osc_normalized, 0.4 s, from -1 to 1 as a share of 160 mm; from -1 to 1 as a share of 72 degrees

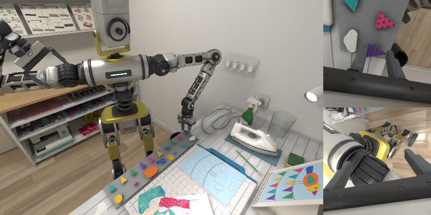R 127 -242 1264, -8 55 -83, 48 -71 -52, 110. L 138 358 808, 0 1 -100, -90 -44 0, 39. Base. Camera 832 -7 1489, -81 24 -54, 29 96 -2

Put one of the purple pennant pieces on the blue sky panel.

[0.000, 0.000, 0.000, 0.000, 0.000, 0.000, -1.00, 0.566, -0.072, 0.073, 0.001, 0.002, 0.035, 0.38, 0.000, 0.000, 0.000]
